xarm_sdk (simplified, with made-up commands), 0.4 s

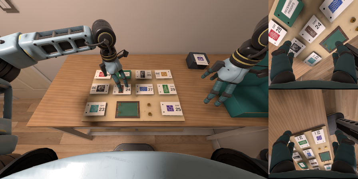R 348 -311 212, -1 1 -100, -95 30 1, 112, tips 19 -65 131, 19 65 131, -19 65 131, -19 -65 131. L 439 94 157, 0 -1 -100, -74 -68 0, 112, tips 19 65 131, 19 -65 131, -19 -65 131, -19 65 131. Base. Head 0 56. Camera 125 -2 535, 56 0 -83, 0 -100 0
right.set_servo_cartesian([347.9, -310.7, 211.6, 179.4, 0.1, -107.3])
right.set_gripper_position(850)
right.move_thumb(18.6, -64.9, 131.2)
right.move_index(18.6, 64.6, 131.3)
right.move_middle(-18.6, 64.6, 131.3)
right.move_ring(-18.6, -64.6, 131.3)
left.set_servo_cartesian([439.2, 93.6, 157.4, 179.7, -0.3, -47.3])
left.set_gripper_position(850)
left.move_thumb(18.6, 65.1, 131.1)
left.move_index(18.6, -65.0, 131.1)
left.move_middle(-18.6, -65.0, 131.1)
left.move_ring(-18.6, 65.1, 131.1)
base.move(0.0, 0.0, 0.0)
head.move(0.0, 56.0)

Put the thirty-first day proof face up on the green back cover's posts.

right.set_servo_cartesian([415.1, -239.8, 171.2, 179.9, 0.0, -52.1])
right.move_index(18.6, 64.7, 131.2)
right.move_middle(-18.6, 64.7, 131.2)
right.move_ring(-18.6, -64.7, 131.2)
left.set_servo_cartesian([459.9, 191.8, 82.6, 179.8, -0.1, -81.4])
left.move_thumb(18.6, 65.1, 131.5)
left.move_index(18.6, -65.1, 131.5)
left.move_middle(-18.6, -65.1, 131.5)
left.move_ring(-18.6, 65.1, 131.5)
base.move(-0.1, 0.1, 0.0)
